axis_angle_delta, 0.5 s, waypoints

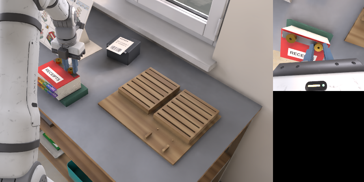R 540 324 118, 0 0 -100, 25 -97 0, 26. Camera -30 -309 826, 62 36 -70, 56 -83 6

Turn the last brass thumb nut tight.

position: 0.0 0.0 0.0; rotation: 0.00 -0.03 1.00 6.9; gripper: 2.1
